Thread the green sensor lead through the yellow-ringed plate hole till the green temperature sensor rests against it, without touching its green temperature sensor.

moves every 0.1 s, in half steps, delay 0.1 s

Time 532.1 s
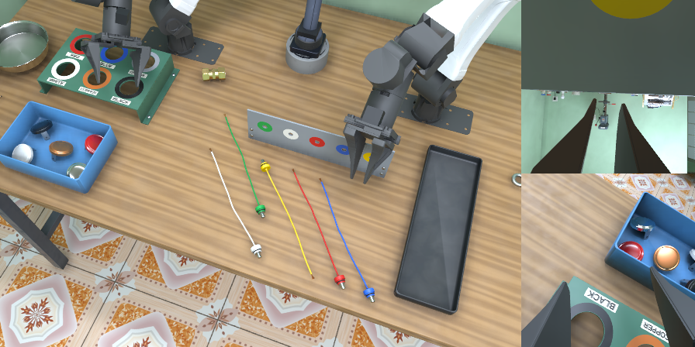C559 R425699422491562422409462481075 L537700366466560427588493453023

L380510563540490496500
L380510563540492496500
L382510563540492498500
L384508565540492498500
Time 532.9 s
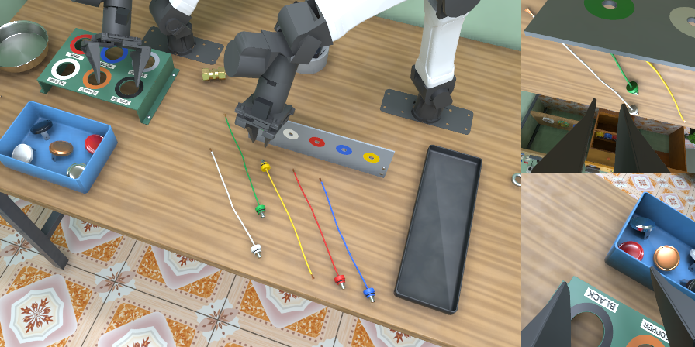C559 R425699422491562422409462481075 L493702389475589463593511464023

L394512566540490494500
L398518570541490492500
L424534576535486486500
L461552580529484478500
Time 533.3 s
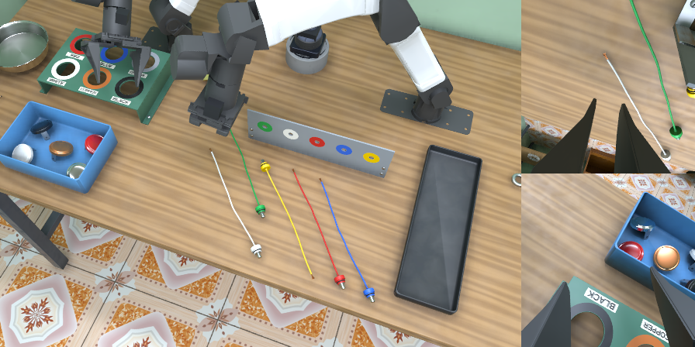C559 R425699422491562422409462481075 L476704400478596482595516473023

L506564574520482469500
L536568562510482469500
L550560545502484472500
L550552531499488476500
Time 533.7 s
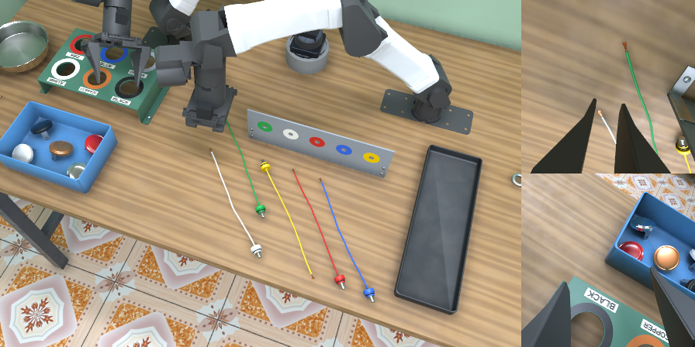C559 R425699422491562422409462481075 L477715413497600491599502485023

L535534520499494484500
L518516509
hold
L502498502
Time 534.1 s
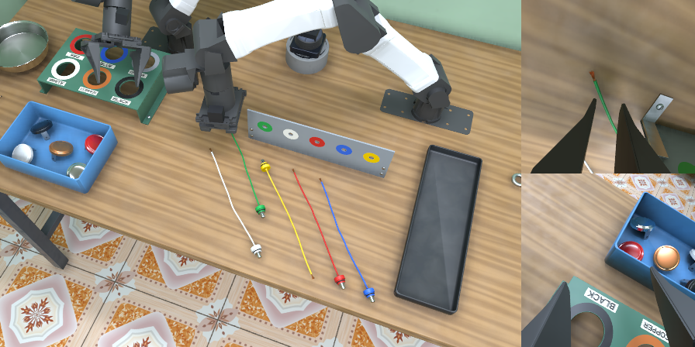C559 R425699422491562422409462481075 L483721415507599491599492488023

hold
hold
L498500496498498502500
L497504486
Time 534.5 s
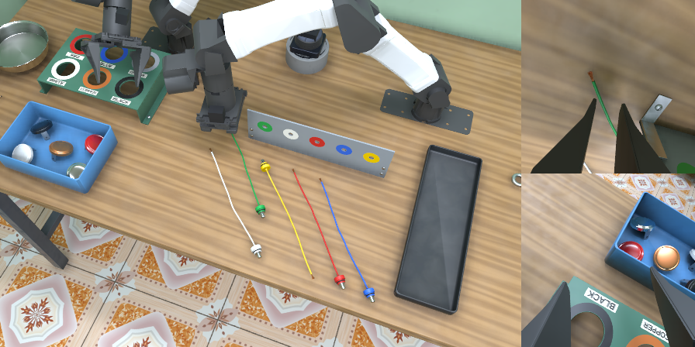C559 R425699422491562422409462481075 L483721415507599491599492489023

L497508484500498502500
L497510480
L499512482500498500500
L501516490
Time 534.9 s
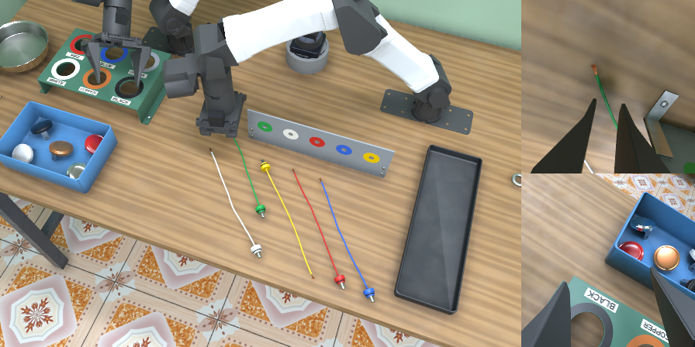C559 R425699422491562422409462481075 L483722412506599491599493490023

L502520496
L502522496
L502522498
L502520498
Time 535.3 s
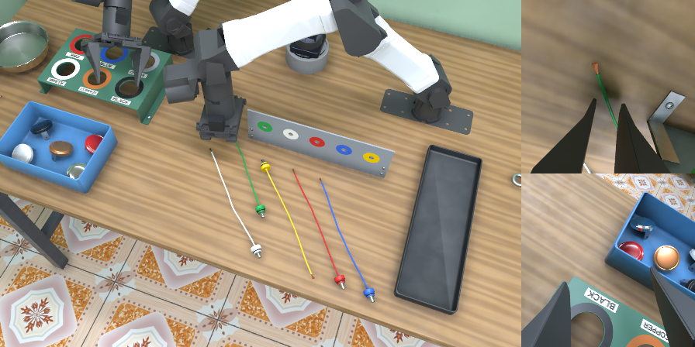C559 R425699422491562422409462481075 L483725412506599491599493490023

L502520496
L502522498
L502524498
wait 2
L502522498498500498483
hold
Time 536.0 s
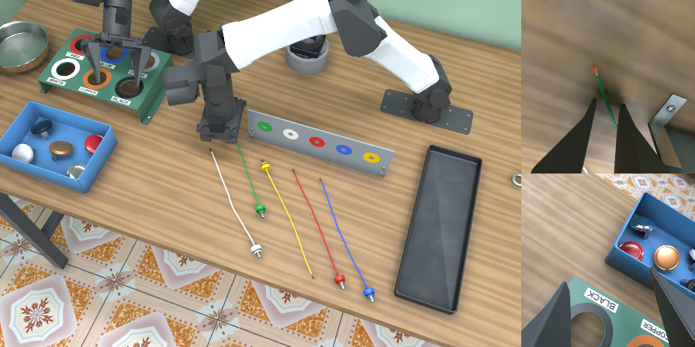C559 R425699422491562422409462481075 L483725412506599491599493490023

L506518496
L506516496
hold
hold
